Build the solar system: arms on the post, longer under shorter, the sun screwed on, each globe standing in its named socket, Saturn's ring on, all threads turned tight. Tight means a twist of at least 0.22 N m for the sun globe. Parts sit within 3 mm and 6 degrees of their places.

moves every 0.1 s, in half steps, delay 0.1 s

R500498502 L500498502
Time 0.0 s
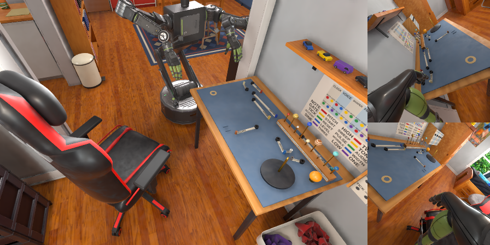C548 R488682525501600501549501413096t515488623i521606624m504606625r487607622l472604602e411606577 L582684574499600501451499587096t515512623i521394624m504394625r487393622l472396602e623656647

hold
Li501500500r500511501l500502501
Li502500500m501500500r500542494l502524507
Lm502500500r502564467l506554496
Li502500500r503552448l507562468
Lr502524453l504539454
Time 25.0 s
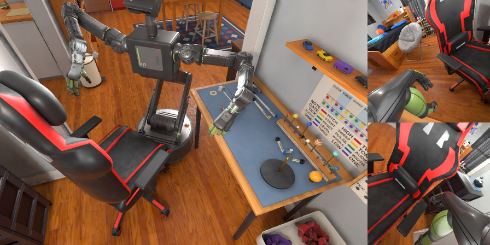C548 R359674475501600500471500404096t515488623i521606624m504606625r487607622l472604602e333607566 L538691411480597515563501578036t515478624i524428626m506428626r490460566l479461560e580644494

L554474488505470507500
L559476485504466509500
L561476485504464509500
L559480485504466509500
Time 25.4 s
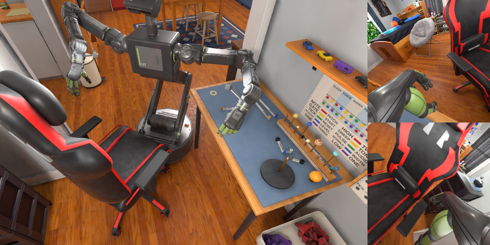C548 R359674475501600500471500404096t515488623i521606624m504606625r487607622l472604602e333607566 L550686407471595513542501591036t515478624i524428626m506428626r490460566l479461560e581642497

L559482485504466511500
L558484487502466511500
L561486485502464509500
L559488485502466509500
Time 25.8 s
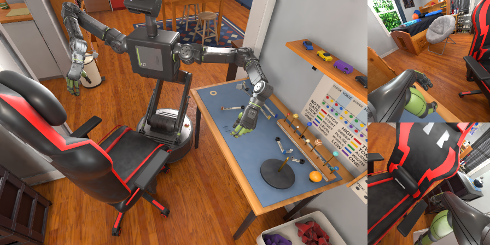C548 R359674475501600500471500404096t515488623i521606624m504606625r487607622l472604602e333607566 L563682403461592506517501599036t515478624i524428626m506428626r490460566l479461560e581640499

L559490485500466510500
L559494485500464510500
L558496487500466510500
L556498486498466510500
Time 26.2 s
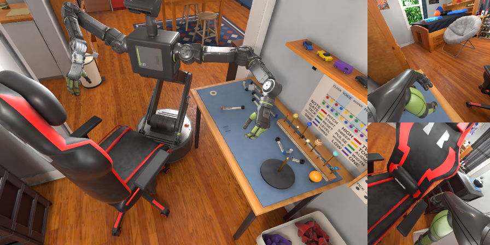C548 R359674475501600500471500404096t515488623i521606624m504606625r487607622l472604602e333607566 L576681399453588495490500600036t515478624i524428626m506428626r490460566l479461560e581639499

L557500484496466509500
L557502484496464509500
L554506486496464509500
L554508486496466507500
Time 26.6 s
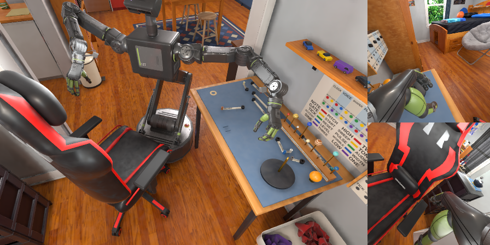C548 R359674475501600500471500404096t515488623i521606624m504606625r487607622l472604602e333607566 L590681395450584480464500593036t515478624i524428626m506428626r490460566l479461560e581639499

L553510483496466507500
L551514483494466509500
L551516485494464509500
L551518485494464507500
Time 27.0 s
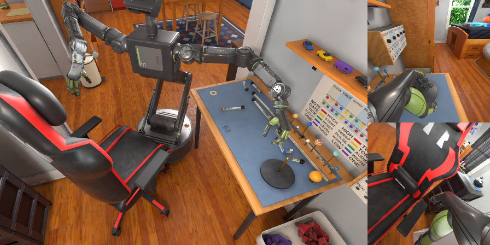C548 R359674475501600500471500404096t515488623i521606624m504606625r487607622l472604602e333607566 L602684391451580464441500580036t515478624i524428626m506428626r490460566l479461560e581641498

L547524484492466506500
L543530481492466506500
L539534482492464506500
L533538481491466504500
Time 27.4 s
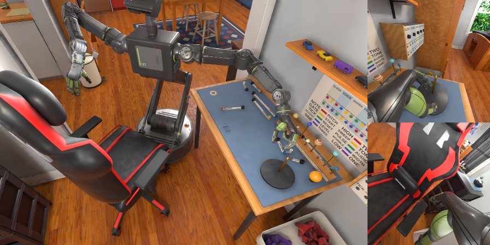C548 R359674475501600500471500404096t515488623i521606624m504606625r487607622l472604602e333607566 L613690387459575448421500562036t515478624i524428626m506428626r490460566l479461560e580644494

L522540482493470503500
L508544481495476503500
L496546481496488501500
L492546482498496500500
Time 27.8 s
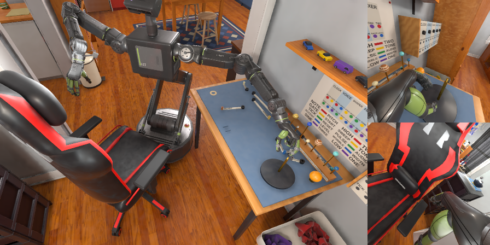C548 R359674475501600500471500404096t515488623i521606624m504606625r487607622l472604602e333607566 L617700382468571437411500545036t515478624i524428626m506428626r490460566l479461560e579650490

L494528488
hold
L498498502
L498498502
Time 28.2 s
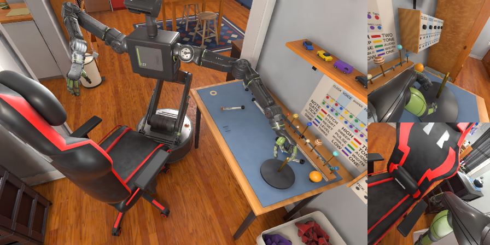C548 R359674475501600500471500404096t515488623i521606624m504606625r487607622l472604602e333607566 L616705380469571436410500544036t515478624i524428626m506428626r490460566l479461560e578653489

L497500497t500495500i500505500m500505500
L491510484t500494499i499504499m500503499l500500499
L485522468t500496500i500504500m500504500l500500499
L482522463t500494499i500504499m500503499r500500499
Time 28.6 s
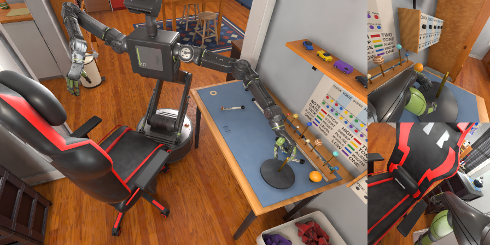C548 R359674475501600500471500404096t515488623i521606624m504606625r487607622l472604602e333607566 L615707378469571437410500544028t515474624i523432625m506431625r490460566l479461559e576657485

L483518465t500500501i500501500m500501500r500499500l500500501
L485514468t500495499i500503499m500503499r500499499l501500500
L482514471t500502500i500499500m500500501r500500501
L489508483t500502500i500499500
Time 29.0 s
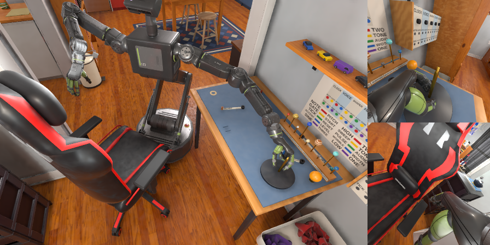C548 R359674475501600500471500404096t515488623i521606624m504606625r487607622l472604602e333607566 L612712370469571437410500544023t515471624i524434625m506433625r490459565l479461559e571663478

hold
hold
Lt500496500i500504500m500506499
hold
Lm500501499
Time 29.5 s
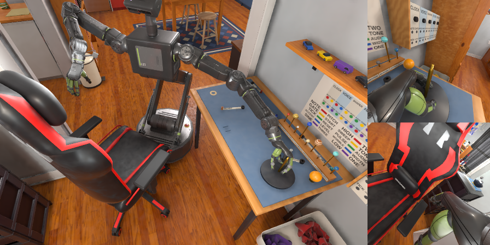C548 R359674475501600500471500404096t515488623i521606624m504606625r487607622l472604602e333607566 L611713369469571437410500544023t515472624i524434625m506434626r490460566l479461559e571664477

Lt500497500i500504500
Lt500497500
Li500504500
Lt500497500i500504500
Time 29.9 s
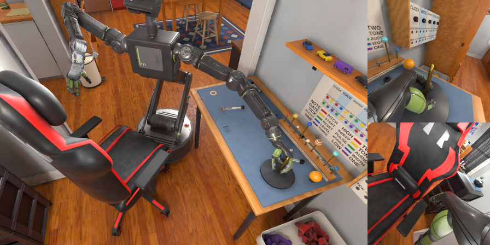C548 R359674475501600500471500404096t515488623i521606624m504606625r487607622l472604602e333607566 L611713369469571437410500544017t515468624i524439625m506433625r490460566l479461559e571664477

Lt500497500i500504500m500501500
L498496500t500497500i500504500m500501500
Lt500497500i500504500m500501500
Lt500497500i500504500m499500500
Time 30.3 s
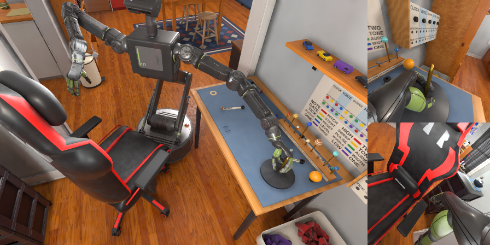C548 R359674475501600500471500404096t515488623i521606624m504606625r487607622l472604602e333607566 L611713369469571437410500544011t515464624i524443625m506434625r490460566l479461559e570664477

Lt500497500i500499500m499500500
Lt500499499i499502499m500502499
Lt500494497i499505498m500505498r500499498l500500499
Lt501488495i498508497m500508497r500500497l500500497
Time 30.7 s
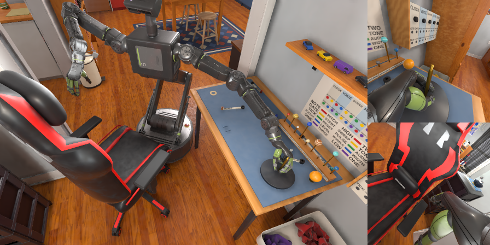C548 R359674475501600500471500404096t515488623i521606624m504606625r487607622l472604602e333607566 L611713368469571437410500544007t516461623i524444625m506434625r490460566l479461559e570664477

Lt501485494i498509497m500510497r500500497
Li498508497r500500497l501500497
Lt501495498i499506498m500506498r500500497l501499497
Lt501498500r500500497
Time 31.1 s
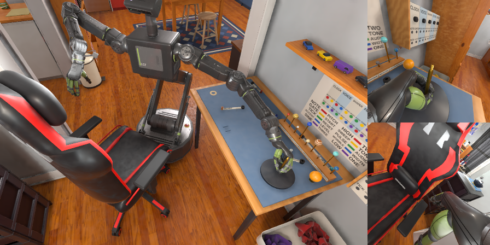C548 R359674475501600500471500404096t515488623i521606624m504606625r487607622l472604602e333607566 L611713368469571437410500544000t515453620i523446625m507437625r490460562l479461555e570664477

Lt502493497i498508497m499507497r500500497l500500498
L496496507r500499497l500500498
L491496529t502491497i498509497m499508497l500500498
L484496552r500499498l500499498
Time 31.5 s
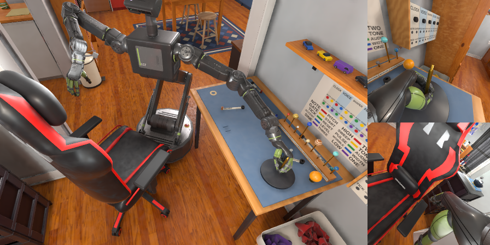C548 R359674474501600500471501404096t515488623i521606624m504606625r487607622l472604602e333607566 L610713370469570436410500544000t515451620i524444625m506435626r490459558l479460553e573662480

L480496571m500511496r500499498
L478498577t501494497i497513495l500499499
L477498573r500499499l500499499
L479498567r499499499
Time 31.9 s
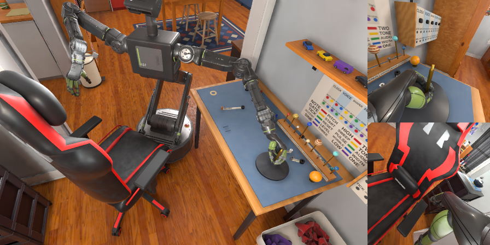C548 R359674475501600500471500404096t515488623i521606624m504606625r487607622l472604602e333607566 L607713383469571436410501544000t516451620i524444626m507435626r490458557l478459551e580649492

L481498567i498512496
L481498574r499499499
L480498582e515480571
L478498587
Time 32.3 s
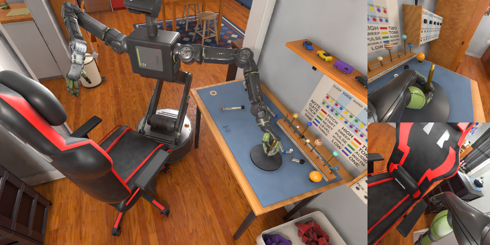C548 R359674474501600500471501404096t515488623i521606624m504606625r487607622l472604602e333607566 L603712396469571436410501544000t516451620i525444626m507435626r489457556l478459551e582641503

L478500587
L478500587
L476500587e501500584
L476500587t501494497e497506585
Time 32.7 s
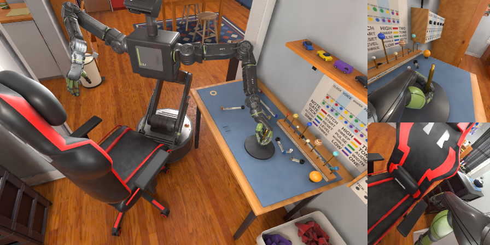C548 R359674474501600500471500404096t515488623i521606624m504606625r487607622l472604602e333607566 L598712413469571436410501544000t516451620i525444626m507435626r489457556l478459551e584640519

L476500587e492508588
L478502587i496512495
L479502585
L477502585
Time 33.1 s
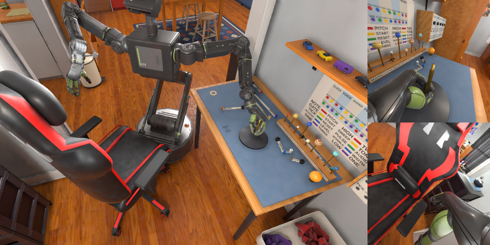C548 R359674475501600500471500404096t515488623i521606624m504606625r487607622l472604602e334607566 L594712428469570436411501545000t517451620i524444626m507435626r489457556l478459551e582642536

L476502589
L478502587
L479502585
L481502576
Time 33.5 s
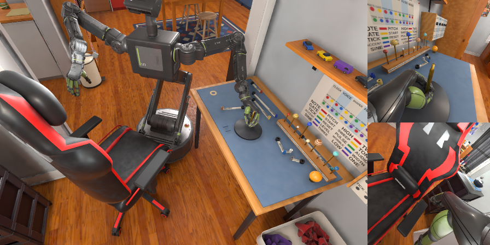C548 R359674475501600500471500404096t515488623i521606624m504606625r487607622l472604602e334607566 L589712444469571436411501545000t516451620i524444626m507435626r489457556l478459551e577642552

L484502562
L491502539
hold
L499502514i498511496
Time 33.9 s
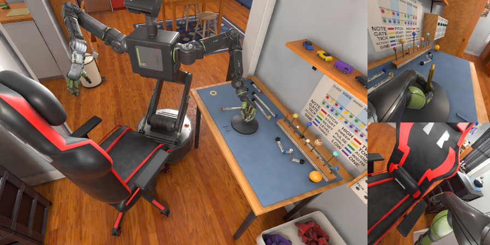C548 R359674475501600500471500404096t515488623i521606624m504606625r487607622l472604602e334607566 L588712450469570436411501545000t516451620i524444626m507435626r489457556l478459551e574642558

hold
L498496502500500500500
hold
L497498503t501493497i497511496
hold
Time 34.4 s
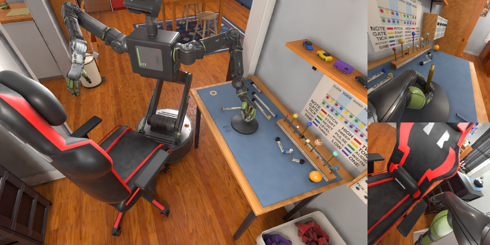C548 R359674475501600500471500404096t515488623i521606624m504606625r487607622l472604602e334607566 L588712450468570436411501546000t516451620i524445625m507436626r489457556l478459551e574642557

L498498500500500500500
hold
hold
Li498510496
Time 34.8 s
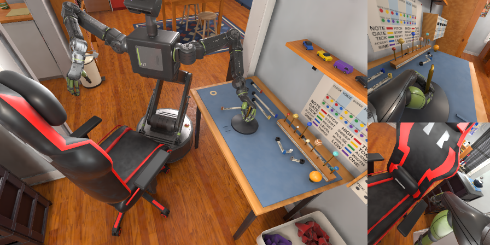C548 R359674475501600500471500404096t515488623i521606624m504606625r487607622l472604602e334607566 L588712450468570436411501546000t515451620i523446625m507438625r489457556l478459551e574642557

L498498500
Lt501493496
Li498509497
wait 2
L498498502t500497498i499504499m500503499
Lt499501499i501499500m500501500
Lt499503499i501496500m500498500
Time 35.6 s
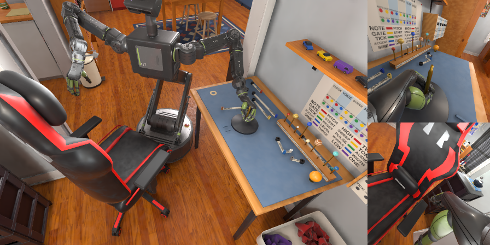C548 R359674475501600500471500404096t515488623i521606624m504606625r487607622l472604602e334607566 L588712449468570436411501546000t514452620i524447626m507439625r489457556l478459551e574642556

Lt499505500i501495500m500496500
Lt500513502i500487500m500490500r500501502l500501501
Lt500520504i500484501m500484500r500501504l500501503
Lt501519504i499487500m499488500l501502506
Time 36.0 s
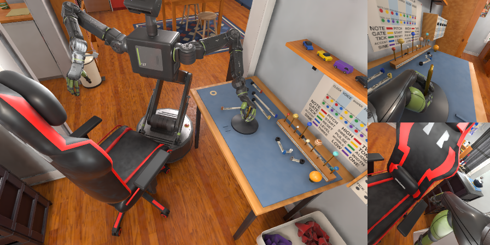C548 R359674475501600500471500404096t515488623i521606624m504606625r487607622l472604602e334607566 L588712450468570436411501546011t514461620i525438625m507432625r490458557l478459551e574642557

Lt501514503m499498500r500501506
Ll500501502
Lm500504500r500499503l500500502
L505492515502498500500r500500502
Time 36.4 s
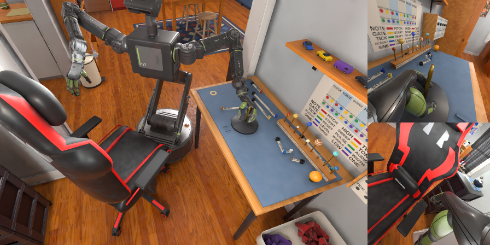C548 R359674475501600500471500404096t515488623i521606624m504606625r487607622l472604602e334607566 L588712450468570436411501546036t515478624i524428625m506426625r490459563l478461556e574642557

L515482551r500500502
L522472566r500501502l501500502
L517472551500498500500e473460529
L509482525e488462506
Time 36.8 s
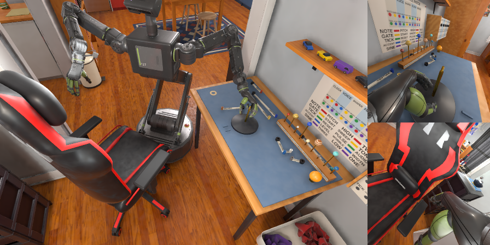C548 R359674475501600500471500404096t515488623i521606624m504606625r487607622l472604602e334607566 L592708460469571436410500544036t515478624i524428625m506427625r490459565l479461558e569634564

L503492505
hold
hold
hold
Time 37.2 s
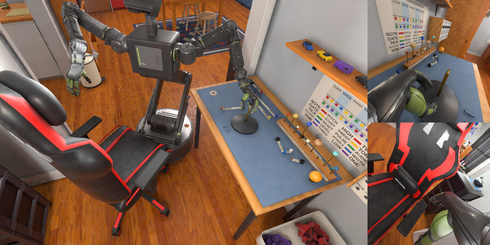C548 R359674475501600500471500404096t515488623i521606624m504606625r487607622l472604602e334607565 L592706462469571436410500544036t515478624i524428625m506427625r490460566l479461559e568632564

B500500503
B500500515
B500499532
B501499546
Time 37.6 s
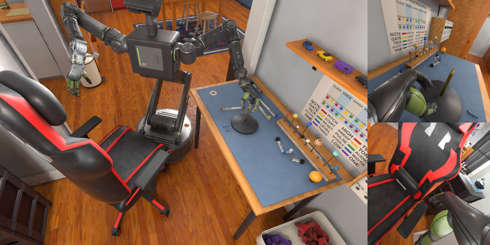C548 R363674470501600500475500403096t515488623i521606624m504606625r487607622l472604602e332607560 L596706469472571435408500539036t515478624i524428625m506427625r490460566l479461559e567632569

B501499552
B501499548
B501499534
B500500515
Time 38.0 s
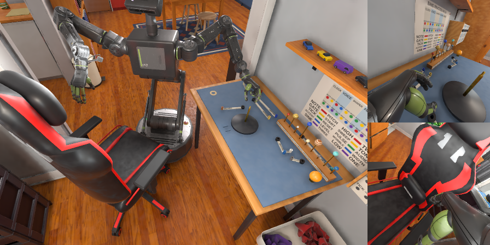C548 R373674458501600500489500401096t515488623i521606624m504606625r487607622l472604602e331606542 L605706488481571432404500527036t515478624i524428625m506427625r490460566l479461559e562632584

hold
B500500501
B500500504
B500500506
